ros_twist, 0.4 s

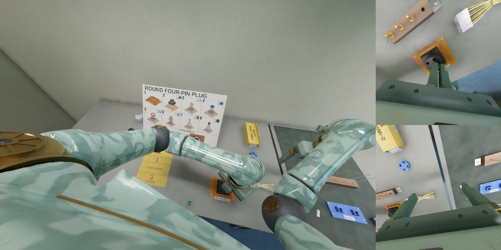R 500 -256 136, 0 0 -100, 25 -97 -1, 110. L 307 -47 60, -1 0 -100, -47 -88 0, 5. Base. Head 28 50. Camera 117 36 621, 56 30 -77, 47 -88 0

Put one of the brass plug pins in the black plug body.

right_twist: {linear: {x: 0.000, y: 0.000, z: 0.000}, angular: {x: 0.00, y: 0.00, z: 0.00}}
right_gripper: {position: 0.110}
left_twist: {linear: {x: 0.002, y: 0.001, z: -0.004}, angular: {x: 0.00, y: 0.00, z: 0.00}}
left_gripper: {position: 0.000}
cmd_vel: {linear: {x: 0.000, y: 0.000}, angular: {z: 0.000}}
head: {pan: 0.00, tilt: 0.00}
